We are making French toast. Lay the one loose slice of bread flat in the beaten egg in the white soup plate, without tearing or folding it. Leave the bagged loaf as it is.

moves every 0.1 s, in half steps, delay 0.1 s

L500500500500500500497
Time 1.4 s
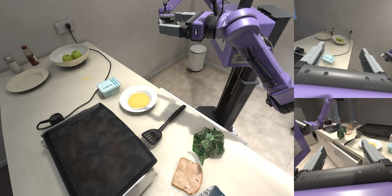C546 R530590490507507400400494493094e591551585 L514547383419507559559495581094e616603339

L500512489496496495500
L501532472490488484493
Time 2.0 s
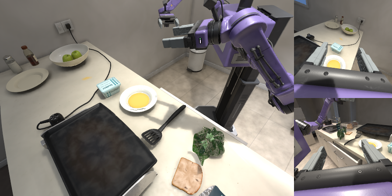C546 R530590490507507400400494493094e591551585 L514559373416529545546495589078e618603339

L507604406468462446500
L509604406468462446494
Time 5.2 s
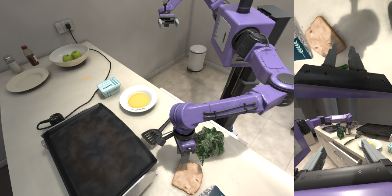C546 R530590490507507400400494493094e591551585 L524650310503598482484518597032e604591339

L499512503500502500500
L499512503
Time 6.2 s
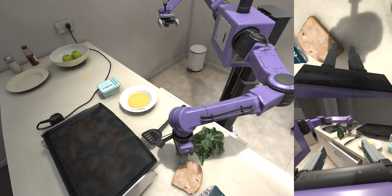C546 R530590490507507400400494493094e591551585 L523655311503598482485518597032e603592339

L500500500
hold
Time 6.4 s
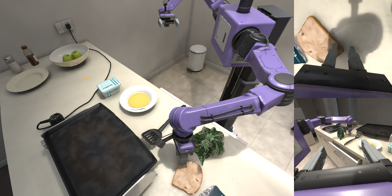C546 R530590491507507400400494493094e591551585 L523655311503598482485519597031e603592339

hold
hold
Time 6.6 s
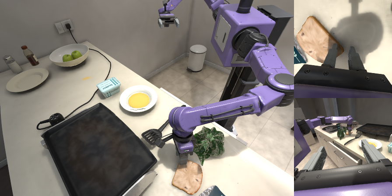C546 R530590490507507400400494493094e591551585 L523655311503598482485518597032e603592339

hold
hold
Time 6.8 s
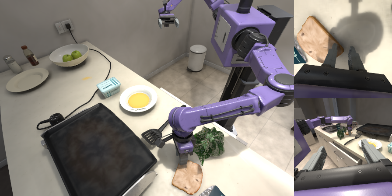C546 R530590490507507400400494493094e591551585 L523655311503598482485518597032e603592339

L501502496494500500492
L500500489487500498478
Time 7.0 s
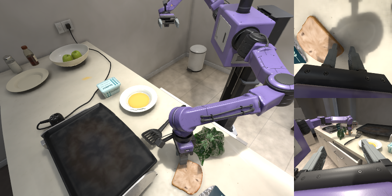C546 R530590490507507400400494493094e591551585 L523655311503598482485519597032e603592339

L503500484480500497500
L503498484475500496495
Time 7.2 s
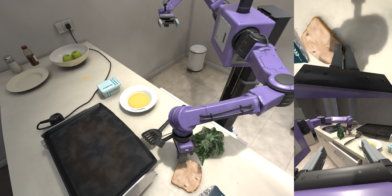C546 R530590490507507400400494493094e591551585 L523655310504597477485524596010e603592339

L501500485478500497500
L502500487482500498500
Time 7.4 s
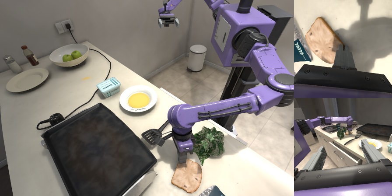C546 R530590490507507400400494493094e591551585 L524655309505595469485531594003e603592339

hold
hold
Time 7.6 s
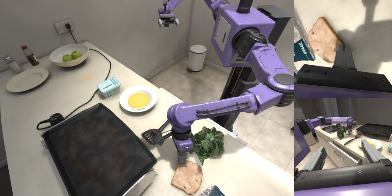C546 R530590490507507400400494493094e591551585 L524655308505593464486536592003e603592339

hold
hold
L497492499493500498500
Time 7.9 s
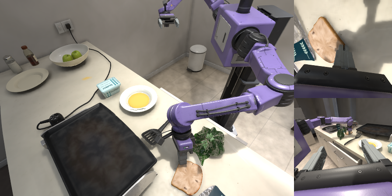C546 R530590490507507400400494493094e591551585 L524655307505593464486537592002e603592339

L495480498487500498500
L490466497480500497500
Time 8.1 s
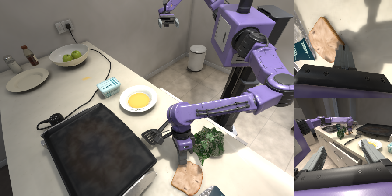C546 R530590490507507400400494493094e591551585 L524654307506592461486539591002e603592339

L490454495475500496500
L486438496473500495500
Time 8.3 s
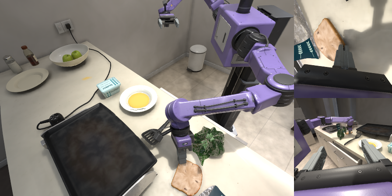C546 R530590490507507400400494493094e591551585 L523651307507589455486545588002e602592340

L482426498471500496500
L481418500473500497500
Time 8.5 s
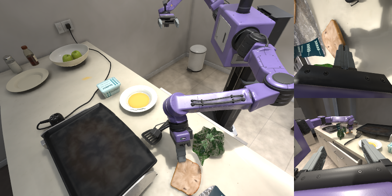C546 R530590490507507400400494493094e591551585 L522645306508585448487553584002e601591340

L487442500482500498500
hold
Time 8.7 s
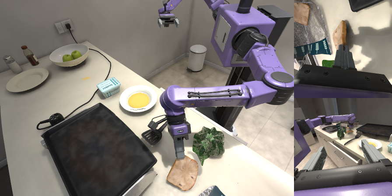C546 R530590490507507400400494493094e591551585 L520637306509580441488560579002e599590340

L500496500
hold
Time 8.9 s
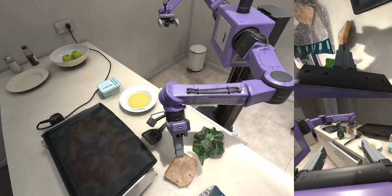C546 R530590490507507400400494493094e591551585 L519635307509579439488561578002e598590340

L500500500
hold
hold
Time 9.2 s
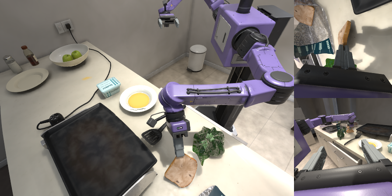C546 R530590490507507400400494493094e591551585 L519635306509579439488561578002e598590340

L499486503498500501500
L496470508496500499500
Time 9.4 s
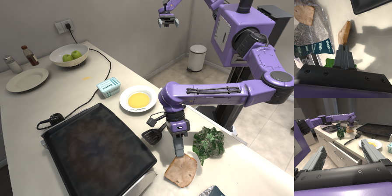C546 R530590490507507400400494493094e591551585 L519635307509579439488561578002e598590340

L492446513493500498500
L490428519490500497500
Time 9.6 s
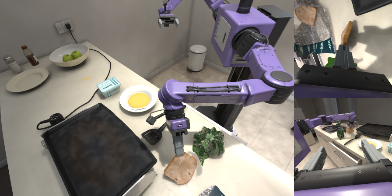C546 R530590490507507400400494493094e591551585 L519632307509578438488563577002e598589341

L488416521489500498500
L486414526487500498500
